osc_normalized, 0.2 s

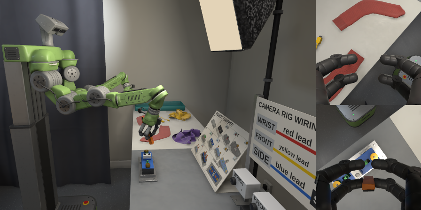R 600 -303 169, -21 22 -95, 59 81 6, 9, tips 18 -12 131, 18 13 131, -18 14 131, -18 -14 131. L 536 350 191, 37 -44 -82, -77 -64 0, 34, tips 18 25 131, 18 -25 130, -18 -25 130, -18 25 130. Base. Camera 529 -1336 604, 12 96 -25, 99 -12 2

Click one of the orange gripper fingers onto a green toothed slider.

[-0.002, -0.001, -0.003, 0.089, 0.047, -0.357, 0.86, 0.000, 0.000, 0.000, 0.000, 0.000, 0.000, 0.000, 0.000, 0.000, 0.000, 0.000, -0.006, 0.000, 0.000, 0.000, 0.000, 0.000, 0.000, 0.46, 0.000, 0.000, 0.000, 0.000, 0.000, 0.000, 0.000, 0.000, 0.000, 0.000, 0.000, 0.000, 0.000, 0.000, 0.000]
